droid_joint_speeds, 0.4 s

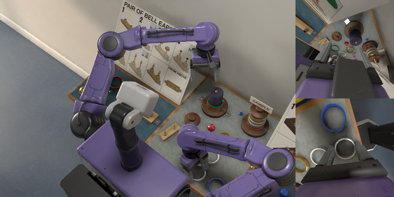R joints 118 27 67 138 -44 -96 48, 264 -102 19, -3 -26 -97, -99 13 0, 66. L joints 123 25 69 77 -13 -110 126, 523 83 189, -14 -14 -98, 68 -73 1, 80. Torso joints 668. Base. Camera -253 -454 1445, 37 42 -83, 68 -73 -7

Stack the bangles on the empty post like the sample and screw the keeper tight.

[0.21, -0.06, 0.21, -0.50, 0.57, -0.39, -0.25, 0.34, 0.21, 0.74, -0.12, 0.69, -0.21, -0.07, 0.00, 0.15, 0.000, 0.000, 0.000, 0.000]
